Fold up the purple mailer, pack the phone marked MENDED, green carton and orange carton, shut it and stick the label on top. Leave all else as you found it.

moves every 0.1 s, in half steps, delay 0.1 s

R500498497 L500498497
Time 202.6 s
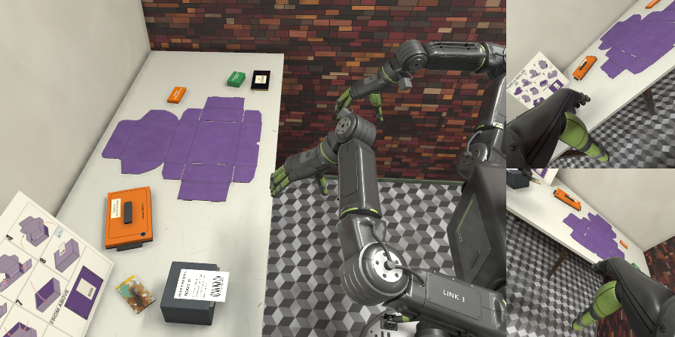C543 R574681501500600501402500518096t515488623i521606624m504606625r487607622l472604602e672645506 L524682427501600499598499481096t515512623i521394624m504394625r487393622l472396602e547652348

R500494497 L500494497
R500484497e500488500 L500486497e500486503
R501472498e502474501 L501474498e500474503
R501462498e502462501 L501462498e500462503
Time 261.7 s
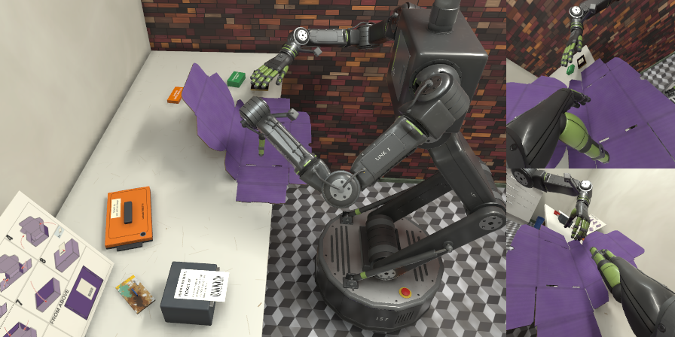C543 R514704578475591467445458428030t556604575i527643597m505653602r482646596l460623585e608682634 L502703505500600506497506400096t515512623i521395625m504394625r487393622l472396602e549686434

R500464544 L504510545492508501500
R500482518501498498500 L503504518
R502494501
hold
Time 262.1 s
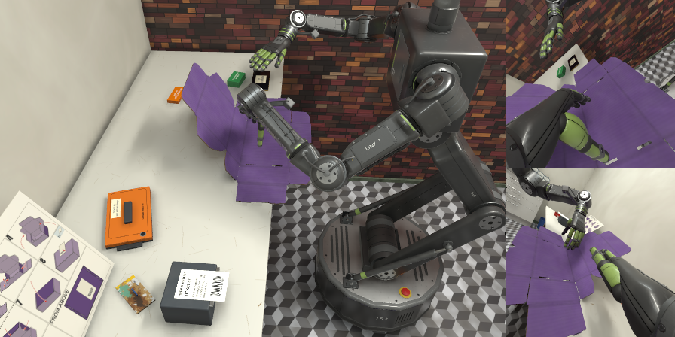C543 R513696589477591467446459426030t556604575i527643597m505653602r482645598l460623585e607677636 L503706516500600499490499401096t515512623i521395625m504394625r487393622l472396602e545684443

hold
hold
hold
R501500496 L503498497
L504498495
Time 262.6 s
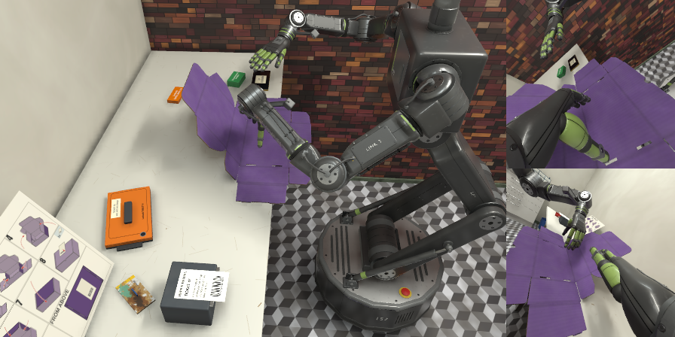C543 R513696589477592467446460426030t556604575i527643597m505653602r482645598l460623585e607677636 L503706516500600500490500400096t515512623i521395625m504394625r487393622l472396602e545684443

R501500496
hold
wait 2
Rt504498501i499498502m500498502
Rt519479513i495490511m499478515r501489510l500498502
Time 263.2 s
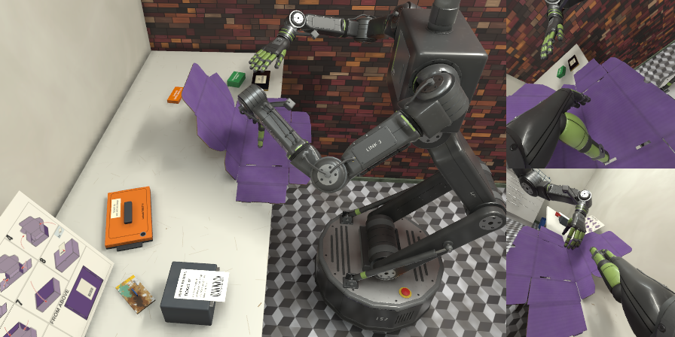C543 R513697589477592467446460426030t556604575i527643597m505653602r482645598l460623585e607677636 L503706515500600500490500400096t515512623i521395625m504394625r487393622l472396602e546684443

Rt520450532i492480519m499426520r503447523l502479515
Rt497421545i490471522m501398487r506407501l512437514
Rt453408539i493471517m502417458r507410462l518420483
Rt442428521m503460456r505447450l515439463
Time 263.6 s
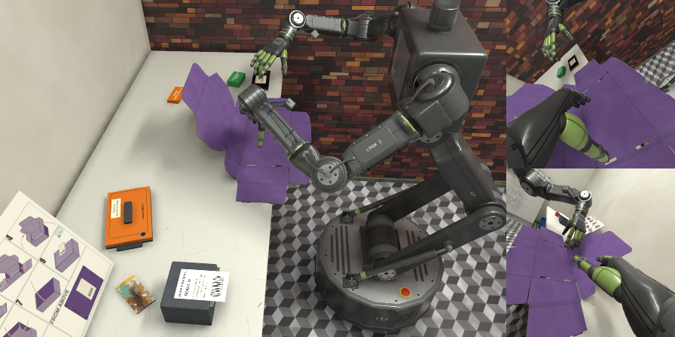C543 R513697589477592467446460426028t576561603i519625614m503583622r485593620l464599601e607677636 L503706515500600500490500400096t515512623i521395625m504394625r487393622l472396602e546684443

Rt455460504r502485466l509476461
Rt480482497m501498493l505498481
Rt492493498m500500495r500500494
Rt497511500i500490500l501501497 L501502498
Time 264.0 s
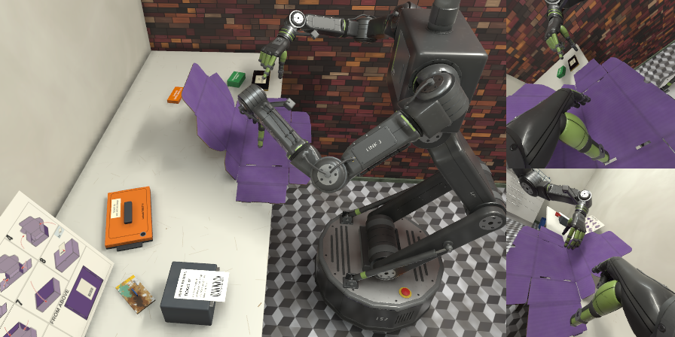C543 R513697589477592467446460426068t518490624i516602625m506543577r490540570l478539561e607677636 L503706515500600500490500400096t515512623i521395625m504394625r487393622l472396602e546684443

R503496497t498512501i499489500 L501512498
Rt499513500 L503528497
R501494498502500501500t500508496i500490489 L503542497
R501494498t500510489i501488482 L501548496
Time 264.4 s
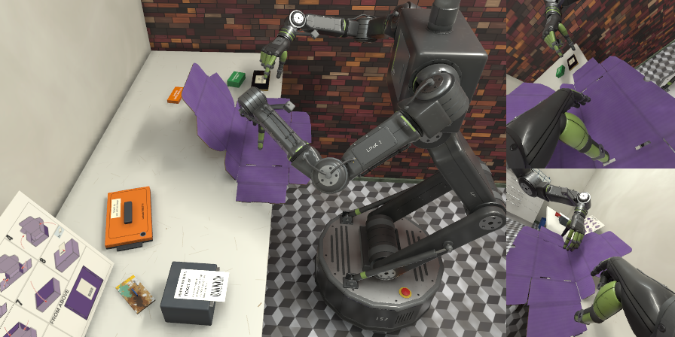C543 R513696589477592467446460426050t515502624i515590625m506544574r490540566l478539559e607677636 L503711515500600500490500400096t515512623i521395625m504394625r487393622l472396602e547687442

Rt501512483i501490483 L500550497502500501500
R503496497i500498493 L501544498
R503494497i500499498 L503536497
Rt499501500i500498499 L501522498
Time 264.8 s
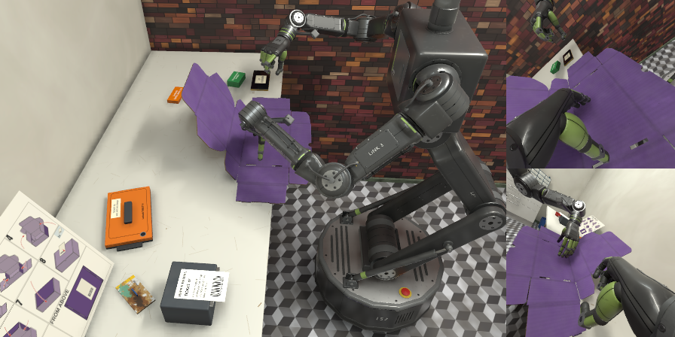C543 R513696589477592467446460426031t516515608i516579608m506544574r490540566l478539559e607677636 L503721515500600500490500400096t515512623i521395625m504394625r487393622l472396602e550690442

Rt500500499i501499499
hold
Ri500501500
hold
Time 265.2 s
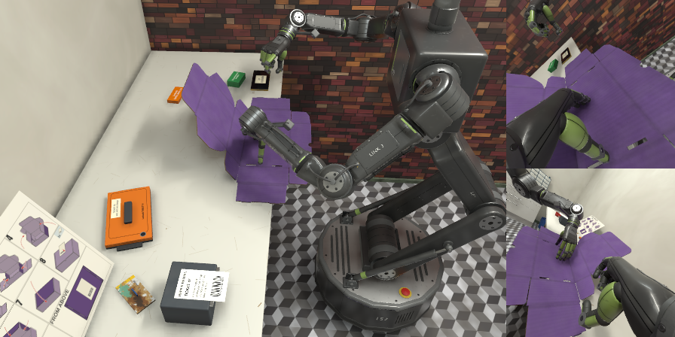C543 R513695589477592467446460426030t516516607i516578607m506544574r490540566l478539559e607677636 L503723515500600500490500400096t515512623i521395625m504394625r487393622l472396602e551691443

hold
hold
R503496497
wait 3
L503500497
L503506497
L501510498
L501514498
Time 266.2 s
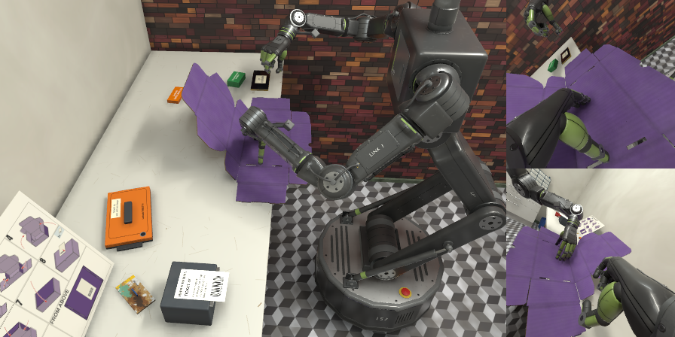C543 R513695588477592467446460426030t516516607i516578607m506544574r490540566l478539559e607677636 L503724515500600501490501400096t515512623i521395625m505394625r487393622l472396602e551691442

L501516498m499499501
L503518497
L503520497
Lm498498501
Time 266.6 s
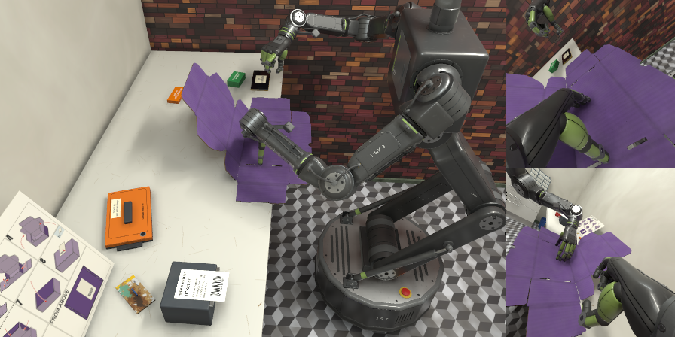C543 R514695588477592467447460426030t516516607i516578607m506544574r490540566l478539559e607677636 L503724515499600503490502401096t515513623i521395625m505395625r487393622l472396602e551691442

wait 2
L503520497m497498501
L503522497t501499500
Lm497497502
hold
Lt501498501
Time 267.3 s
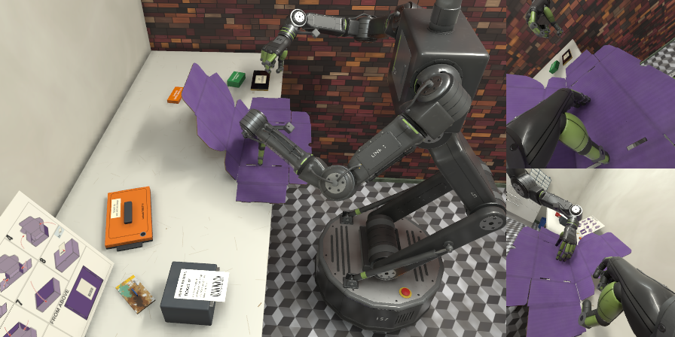C543 R514695588477592467447460426030t516516607i516578607m506544574r490540566l478539559e607677636 L503724515499600503490503401096t515513622i521395625m505395625r487393622l472396602e551691442

L503524497
Lm497496501
Lt501498500
R497500500 Lm496496500
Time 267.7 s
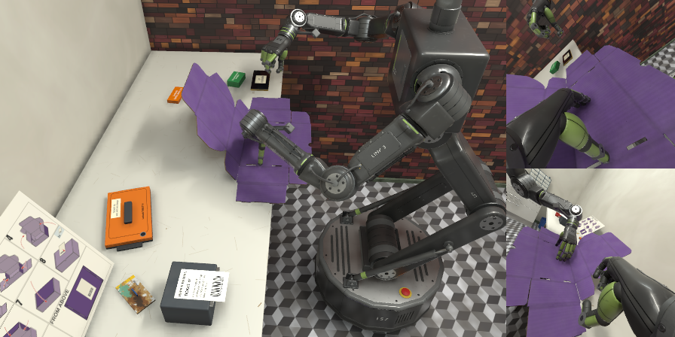C543 R514695588477592467447460426030t516516607i516578607m506544574r490540566l478539559e607677636 L503724515499600504490504401096t515513623i521395625m505395626r487393622l472396602e551692442

R476516503501500496500
R450536510503500487500 Lm496496500
R429552513505500481500 Lt501497501
R419560516508500478500 Lt502497501
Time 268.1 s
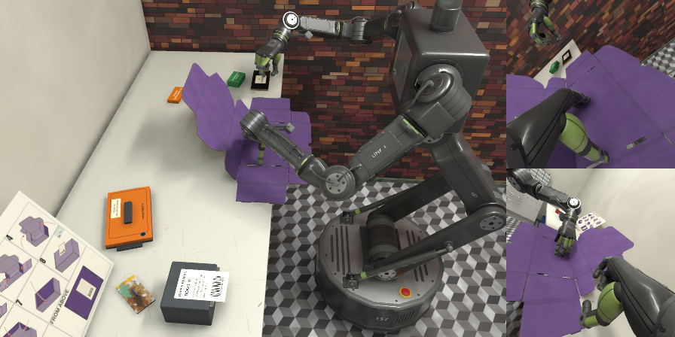C543 R507701590483593469444464425030t516516607i516578607m506544574r490540566l478539559e601679634 L503724515499600503490503401096t515512622i521395625m504394625r487393622l472396602e551692442

R416562516506498477500 Lt502496501
R417560514506498477500 Lt502495501
R425558508507500482500
R436556498506502490500 Lt501496501
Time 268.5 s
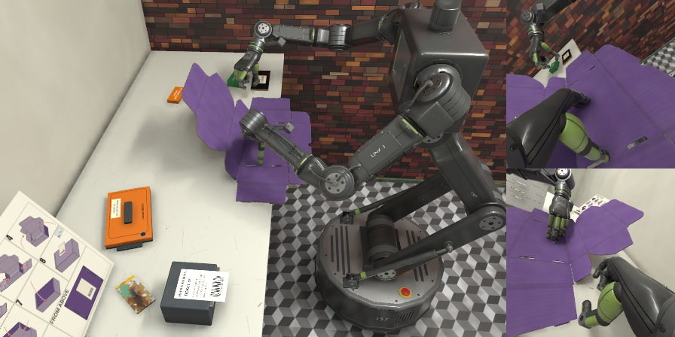C543 R490714593500596472440477423030t516516607i516578607m506544574r490540566l478539559e578678622 L502724515499600503490503401096t516512623i521395625m503391625r487393622l472396602e551691442

R448552488502502494500 Lm498500501
R463536469496502502500 Lt500496500
R482518453494504508500 Lm499501501
R506506453492506509500 Lt499496501m499502502
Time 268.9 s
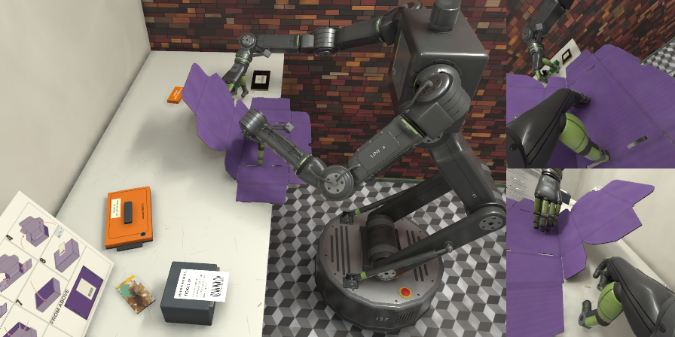C543 R480724588502596471439478424030t516516607i516578607m506544574r490540566l478539559e564675609 L502724515499600503490502401096t516512622i521395625m503390625r487393622l472396602e551691442

R525498458492510509500 Lt499495502m499503502
R544494472495516506500e578544547 Lt499495502m499504502
R556490477497520503500
R556484474500520500500 Lt499495501m500504502
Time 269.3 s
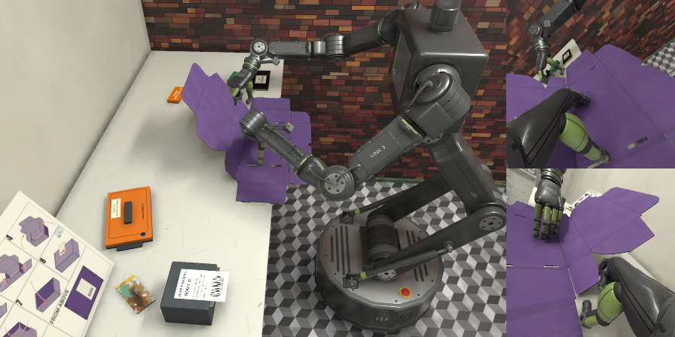C543 R487724580494595468433473431030t516516607i516578607m506544574r490540566l478539559e575684614 L502724515499600503490503401096t516513623i521395625m503391625r487393622l472396602e551691442

R551480467503518500500 L504524498
R546480458503514500500i500499500
R538480451502512501500 Lm500504502
R528484445502514501500 Lm500505501
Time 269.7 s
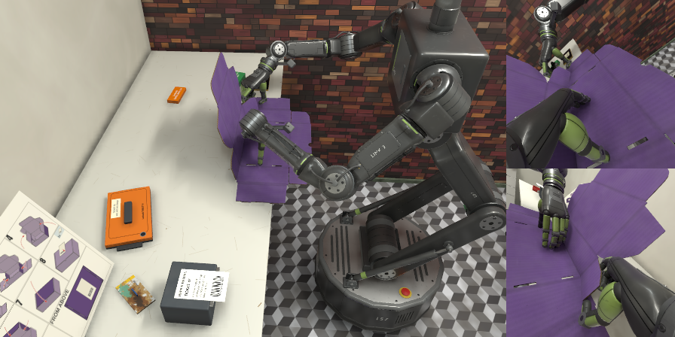C543 R498720572489595472424474441030t516516607i516577607m506544574r490540566l478539559e591687624 L502724515499600503490503401096t516512623i521395625m503392625r487393622l472396602e551692442

R518488442503514500500
R505494441501514498500 Lm501506501
R496498452503512500500i500502501 Lt498495501
R493500474503506500500 Lm501506502
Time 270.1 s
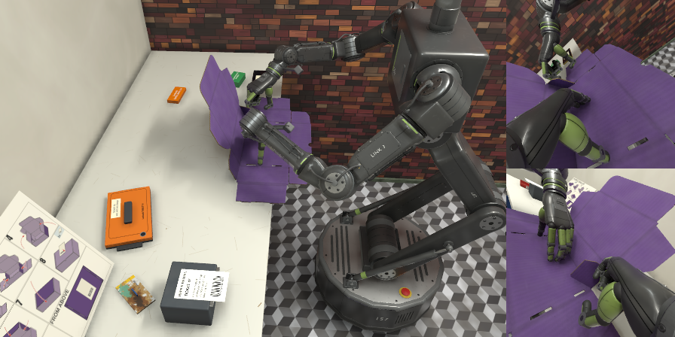C543 R500719562487596474418475448029t516516607i516577607m506544574r490540566l478539559e591689622 L502724515499600503490503400096t516512623i521395625m503392624r487393622l472396602e551692442

R496500492i500502500
Lm501507503
hold
Lm501508503
R499498504
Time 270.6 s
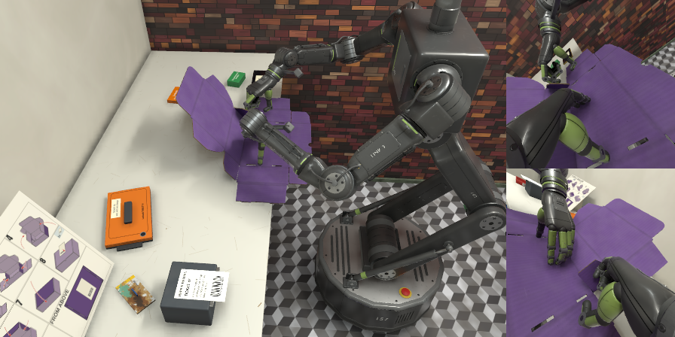C543 R499719560486596475418475449030t516516607i516578607m506544574r490540566l478539559e590690621 L502724515499600503491503400096t516512623i521395625m504392625r487393622l472396602e551692442

R500492518
R501486533 Lm501508502
R497484541500496500500 Lm501509502
R490486546498492499500 Lt498495500
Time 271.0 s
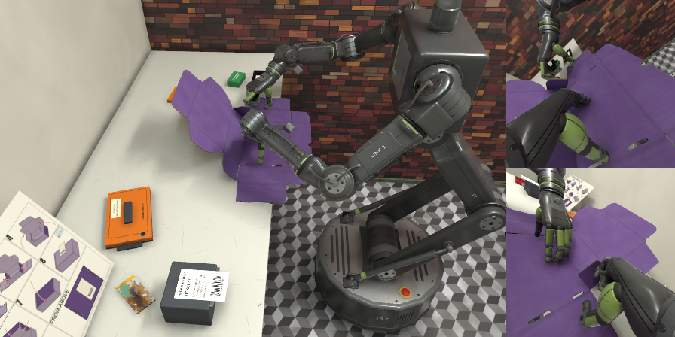C543 R500717565487596475418475449030t516516607i516578607m506544574r490540566l478539559e591687624 L502724515499600503491503400096t516512623i521395625m504392625r487393622l472396602e551692442

R489484548497488500500
R490480546497484500500i500499500 Lm501509503
R495474543497482500500 Lt497494502m501510503
R499470538497484500500
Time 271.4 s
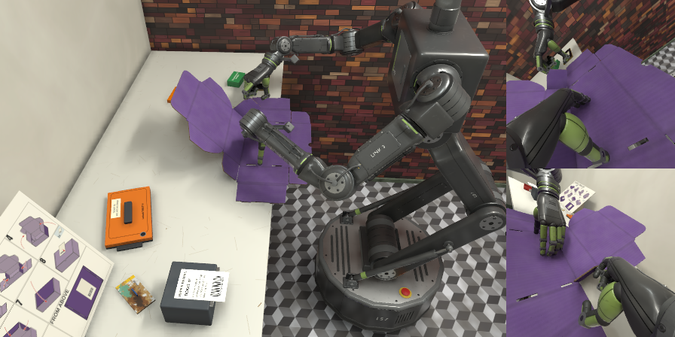C543 R497713575489595472423474441030t516516607i516578607m506544574r490540566l478539559e590683626 L502724515499600503491503400096t515512622i521395625m504392625r487393622l472396602e551691442

R501470533497486500500
R502474525497488500500
R500486513 Lt498496500m501509502
Lt498496500
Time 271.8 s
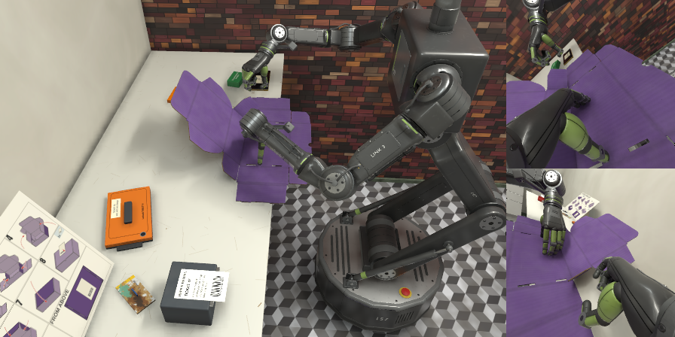C543 R498708581492595468429472435030t516516607i516578607m506544574r490540566l478539559e589681627 L502724516499600503491503400096t515512623i521395625m504394626r487393622l472396602e551692442

R500500497
Lt498495501
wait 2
R500500500
R498502499
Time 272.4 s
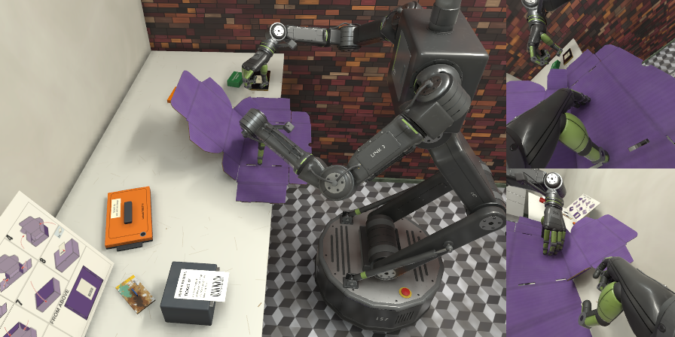C543 R498707582492594468430472435030t516516607i516578607m506544574r490540566l478539559e589681627 L502724516499600503491503400096t515512622i521395625m504394625r487393622l472396602e551692442

R498500499 Lt499495501
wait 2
Lm501509501
hold
R520498488499500504500
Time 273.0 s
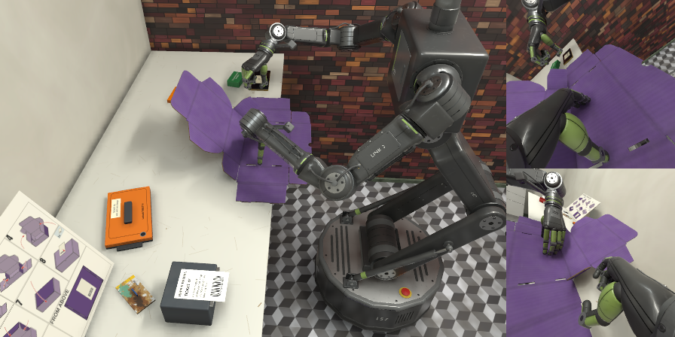C543 R498707582492594468430472435030t516516607i516578607m506544574r490540566l478539559e589681627 L502724516499600503491503400096t515512622i521395625m504393625r487393622l472396602e551692443

R550494472497498510500
R576490457496498515500
R589490447493498518500 Lm501509503
R594490444492498519500e589490531
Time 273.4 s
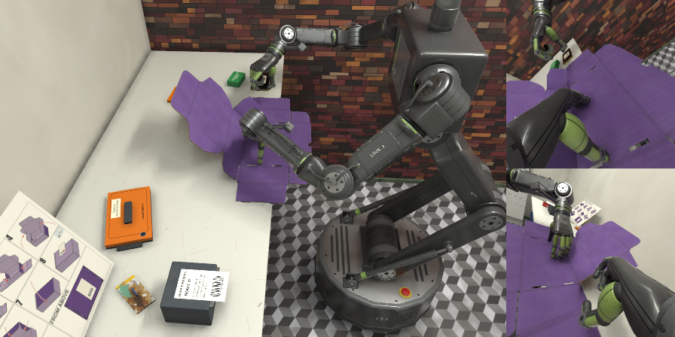C543 R509706575484593466433465435030t516516607i516578607m506544574r490540566l478539559e604682632 L502724516499600503491502400096t515512622i521395625m504393624r487393622l472396602e551691443

R594490444492498519500 Lm501510503
R594488444492496519500
R594490444492496519500
R591496441493498518500
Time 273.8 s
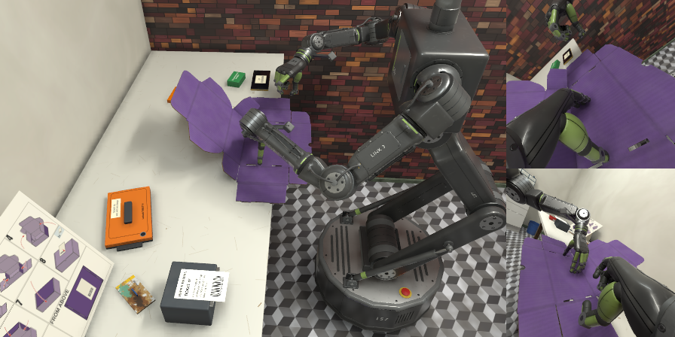C543 R527704565472588461439453436030t516516607i516578607m506544574r490540566l478539559e618679637 L502724516499600503491503400096t515512622i521395625m504393625r487393622l472396602e551692443

R586506439491498516500 L505526494
R564530436490498515500
R537560434491498511500 Lt500495501
R517576439491500508500
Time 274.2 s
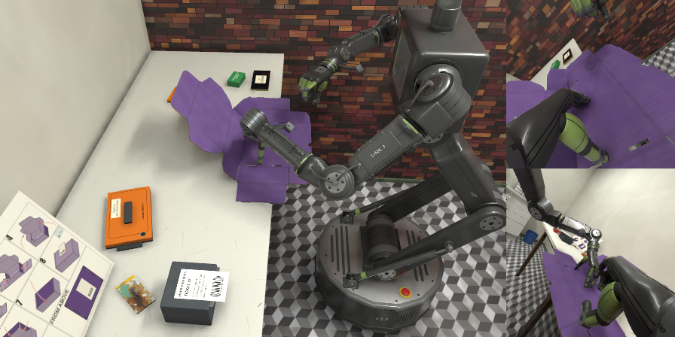C543 R545706552462581456447441438030t516516607i516578607m506544574r490540566l478539559e631678637 L502724516499600503491503400096t514512622i521395625m504393625r487393622l472396602e551692443

R511580447491500505500
R506564458492498504500
R496546483e430470527
R490536502499500502500e426456532
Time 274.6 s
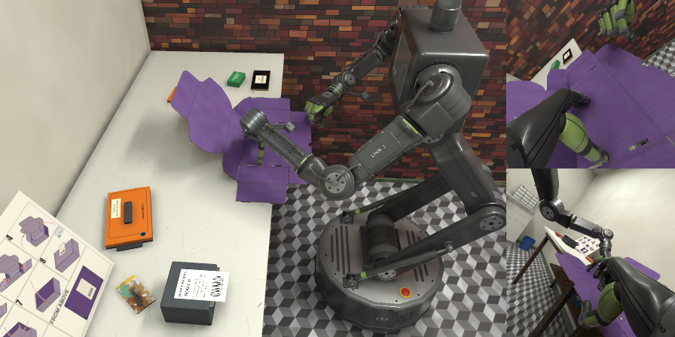C543 R548722539458576450451435442030t516516607i516578607m506544574r490540566l478539559e629687631 L502724516498600503491503400096t514512622i521395625m504393625r487393622l472396602e551692443

R492530504e443470518 Lt501495501
R477520502497500500500 Lm502511503
R456506502
R457488501501500498500
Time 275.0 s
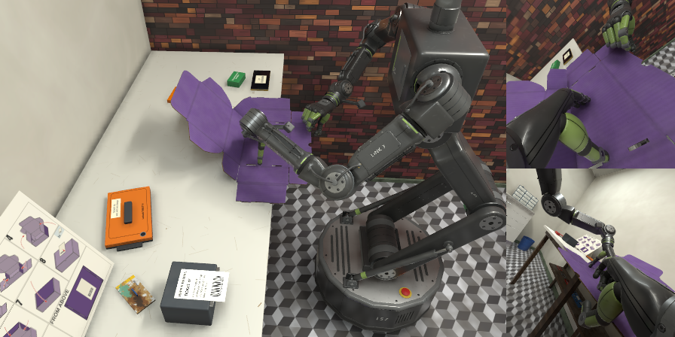C543 R545729540456574449452433443030t516516607i516578607m506544574r490540566l478539559e616681636 L502724516498600503491503400096t515512622i521395625m504393625r487393622l472396602e551691443

R477474499503500497500
R491464498503500497500t499500500 Lm501511502
R488456498503500500500e553548471
R482450500504498498500e549556460
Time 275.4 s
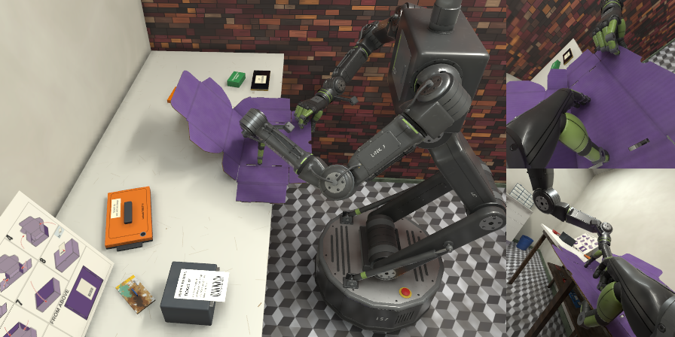C543 R539723541458576450450435443031t518515607i516578607m506544574r490540566l478539559e620686632 L502724516498600503491503400096t515512622i521395625m504393626r487393622l472396602e551691443

R472448502505500497500t497502499e521542468
R462448505503500500500e487518484
R454452505499500504500t497503499e469502497
R445462506492500509500t497503498e457488508
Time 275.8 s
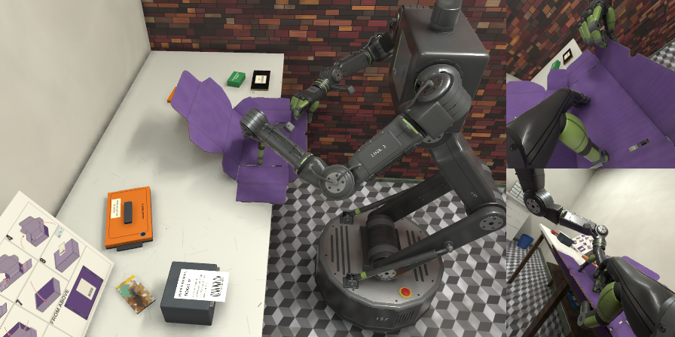C543 R533714541459577451450436442031t517515608i516578607m506544574r490540566l478539559e619692628 L502724516498600503491503400096t515512622i521395625m504394625r487393622l472396602e551691443

R441474508487500512500t496503498e465502494
R436488511484500516500e487542460
R436500511484500516500
R444512511486500514500
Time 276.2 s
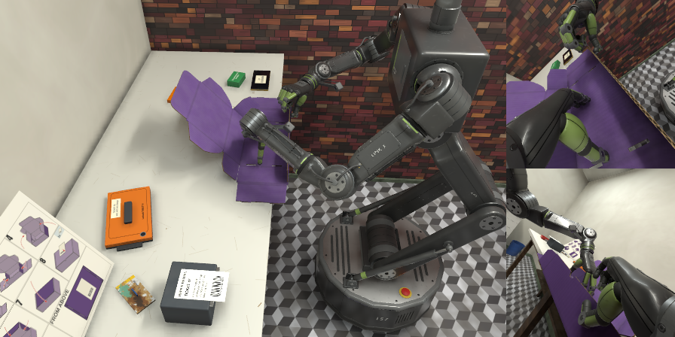C543 R522709542453569445455428447029t516517607i516578607m506544574r490540566l478539559e615695625 L502724516498600503491503400096t515512622i521395625m504394625r487393622l472396602e551691443

R454518508488500511500
R472516505 Lt501495502
Rt497500500
Rt497499500
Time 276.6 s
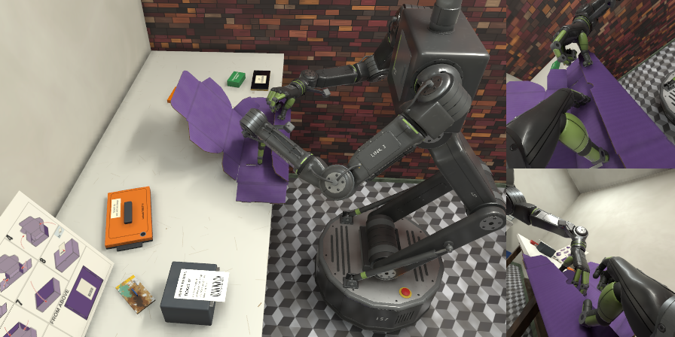C543 R514711544449561439460421454028t516518606i516578607m506544574r490540566l478539559e615705612 L502724516498600503491503400096t515512622i521395625m504394625r487393622l472396602e551691443

hold
R493504499500500503500 Lt502496500
hold
Rt497499500 L504528493m502510501
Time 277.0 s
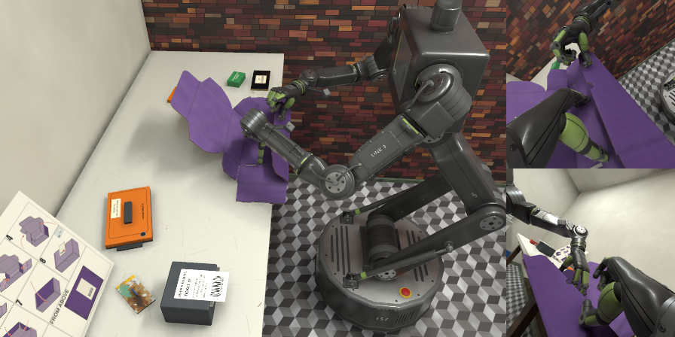C543 R514711544449561440460421454029t516517607i516578607m506544574r490540566l478539559e614705613 L502724516498600503491503400096t515511623i521395625m504394625r487393622l472396602e551691443

R497504500 Lt502496501
R508496499503500500500 Lm503510502
R524488497507500495500t497499500
R539486491511498491500
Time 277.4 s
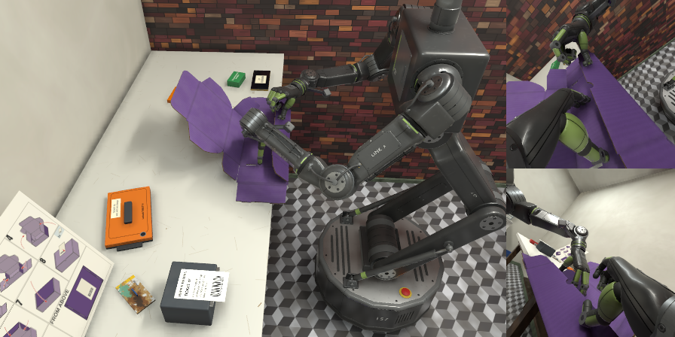C543 R515711543449563441459422453029t515517607i516578607m506544574r490540566l478539559e615702617 L502724516498600503490503400096t516512622i521395625m504394625r487393622l472396602e551691443

R547488490515498489500
R550496490515498489500t500498500 Lm501510502
R550504490512498489500
R546510489509500489500t501499500
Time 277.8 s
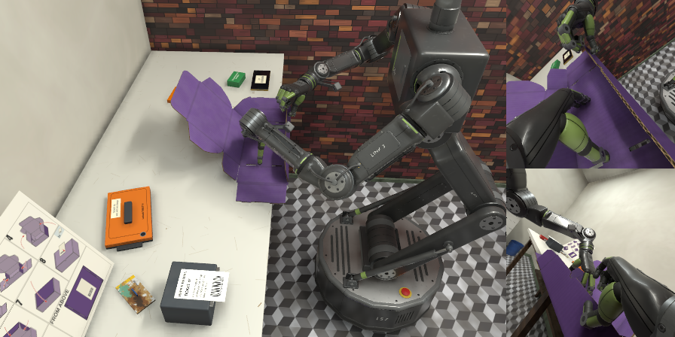C543 R524709543454571447454430445030t513516607i516578607m506544574r490540566l478539559e614691628 L502724516498600503491503400096t516512622i521395625m505394625r487393622l472396602e551691443

R537512490508500491500
R521508494t502501500 Lm501509503
hold
R498500499503500500500 Lt500495502
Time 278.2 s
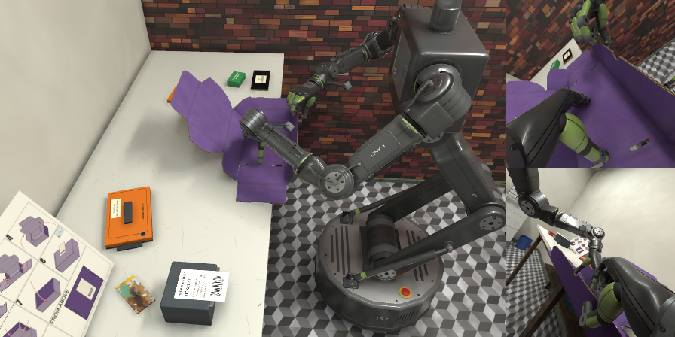C543 R532712541459577451450436442031t515515607i516578607m506544574r490540566l478539559e619690629 L502724516498600503491503400096t516512622i521395625m504394625r487393622l472396602e551691443

Lt500495501
L506528492
Lm501509502
hold
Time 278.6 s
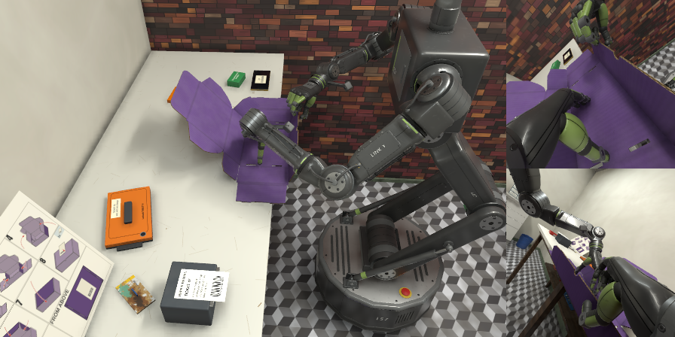C543 R532712541459577452450437441030t516516607i516578607m506544574r490540566l478539559e619690629 L502724516498600503491503400096t515511623i521395625m504394626r487393622l472396602e551691443

hold
L505526494
hold
hold
hold
hold
hold
Lm501510502
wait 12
Re513518485
Re524536468
R498500499e526542459
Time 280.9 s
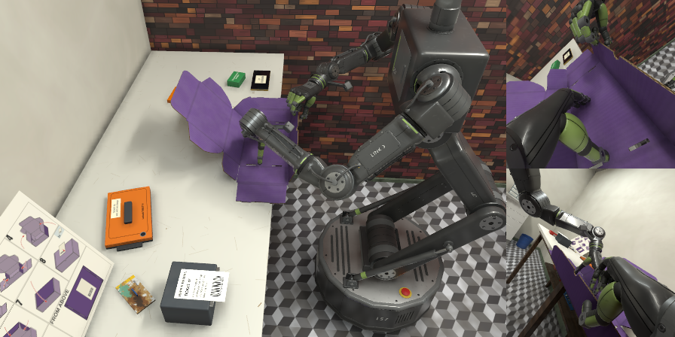C543 R532712541459577452450437441030t516516607i516578607m506544574r490540566l478539559e620692628 L502724516499600503490503400096t515511622i521395625m504394625r487393622l472396602e551691443

Re527544455 Lt500495501
Re524542452
R500500500
hold
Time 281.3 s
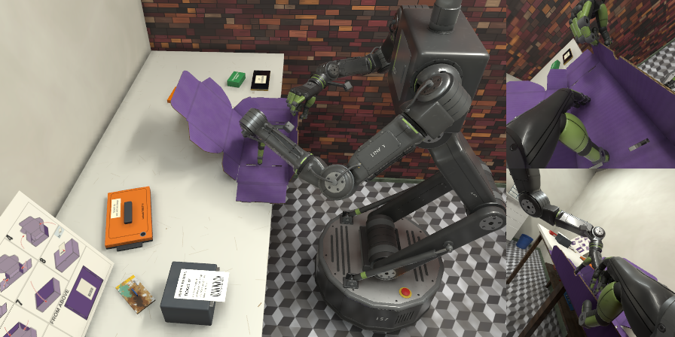C543 R532712541459577452450437441030t516516607i516578607m506544574r490540566l478539559e625701618 L502724516499600503491503400096t515511622i521395625m504394625r487393622l472396602e551691443

Lm501510501
hold
hold
Lm501510502
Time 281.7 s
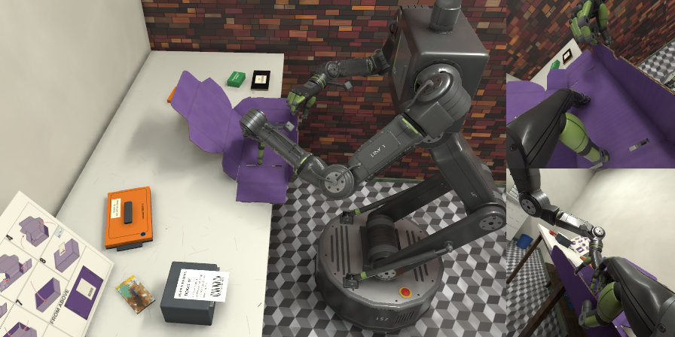C543 R533712541459577452450437441030t516516607i516578607m506544574r490540566l478539559e626701618 L502724516499600503490503400096t515511622i521395625m504394625r487393622l472396602e551691443

R503496515503500500500t500494508i499509513
R512494544510498498500t500489515i499513518e514468536
R522492573515496494500t499487516e523444556 Lm501510503
R528490588519496493500
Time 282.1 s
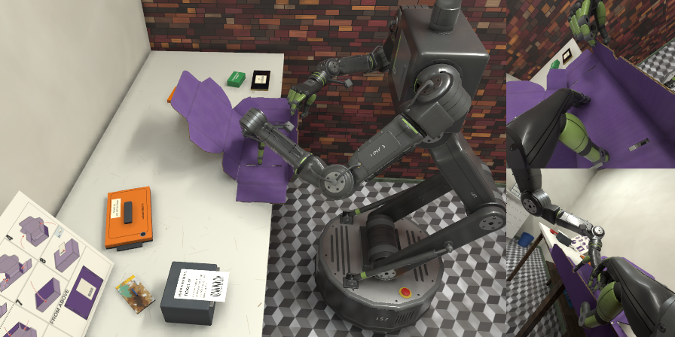C543 R535711548460580455450440438043t516509618i515589623m506544574r490540566l478539559e629694625 L502724516499600502490502400096t515511622i521395625m504393624r487393622l472396602e551691443

R530488595521496494500t500494503i500503501
R528488597521494494500t502498501i500502500
R531494591522492492500t501498500
R533504582523490491500t499499500
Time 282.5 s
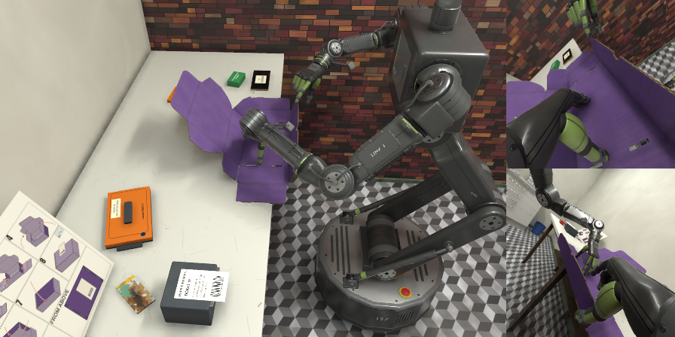C543 R540709568465587465450451429052t516501624i515593625m506544574r490540566l478539559e634680635 L502724516499600503490503400096t515511622i521395625m504394625r487393622l472396602e551691443

R527524562521486491500
R514548530516480493500
R492554509512478495500
R468538504508478496500
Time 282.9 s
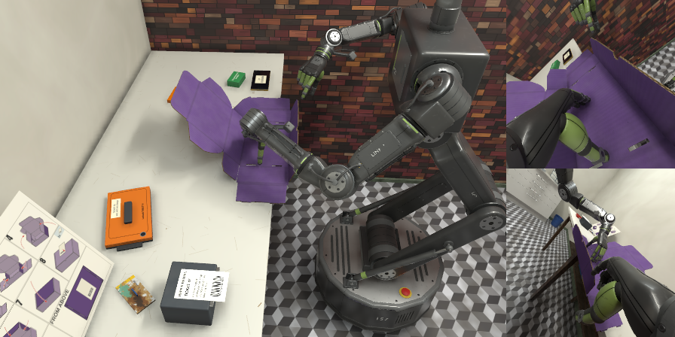C543 R547714581473593475456465417053t515500624i515593625m506544574r490540566l478539559e638672639 L502724516498600503490503400096t515511622i521395625m504394625r487393622l472396602e551691443

R449518502506480500500
R440500497504482498500
R437490491503482500500 Lm502510503
R438486484503484500500
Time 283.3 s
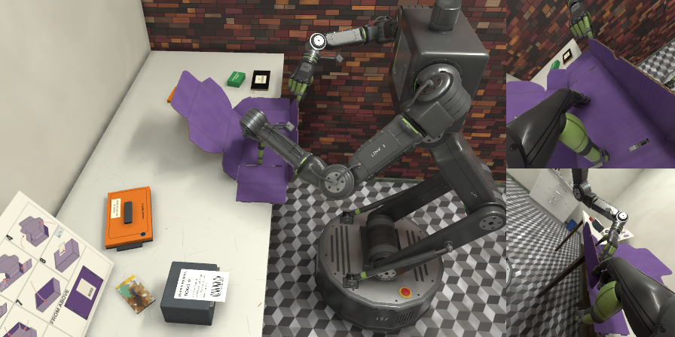C543 R538719582478594475469469410053t515500624i515593625m506544574r490540566l478539559e624680636 L502724516499600503490503400096t515511622i521395625m504394625r487393622l472396602e551691443

R442486475503484500500
R449488465503484500500i499503500
R458492454503484500500 Lm501510502
R470496446502484501500
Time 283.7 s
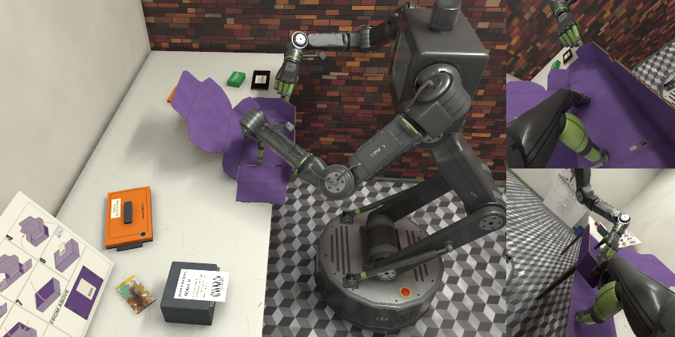C543 R525717577482595474481471406052t515500624i515591625m506544574r490540566l478539559e606686631 L502724516499600503491503400096t516511622i521395625m504394626r487393622l472396602e551691443

R483500446502486501500i500502500
R496504449503486500500i500503500
R504504461503490500500
Ri500502499
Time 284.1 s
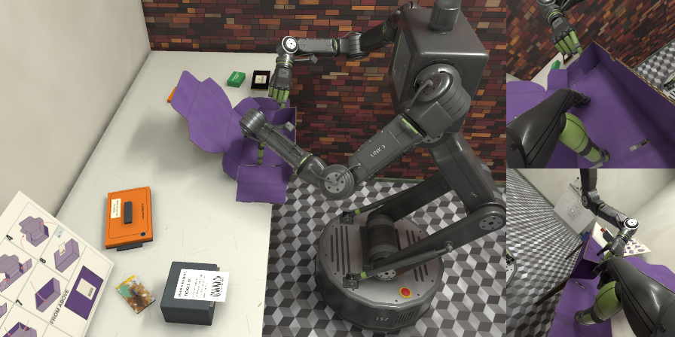C543 R521717566485595474492472404053t515500624i515593626m506544574r490540566l478539559e596689625 L502724516499600503491503400096t516511622i521395625m504394626r487393622l472396602e551691443

Lt499495501
hold
Ri501500500 Lm500510501
hold
